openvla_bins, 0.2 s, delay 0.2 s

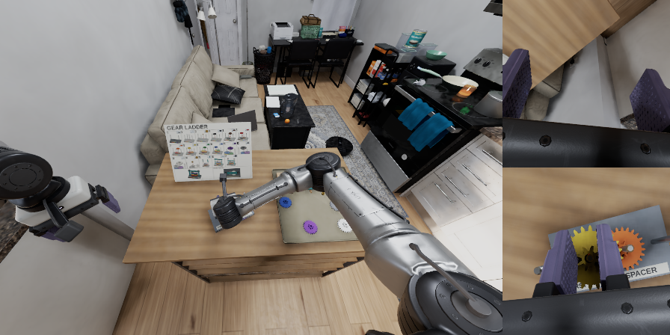R -114 129 681, -25 -6 97, 94 -27 23, 21. L -378 118 391, 0 64 77, -77 49 -41, 94. Base. Head -40 50. Camera 750, 0 -64 -77

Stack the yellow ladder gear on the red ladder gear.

128 137 139 128 128 128 1 128 128 128 128 128 128 255 128 128 128 128 128
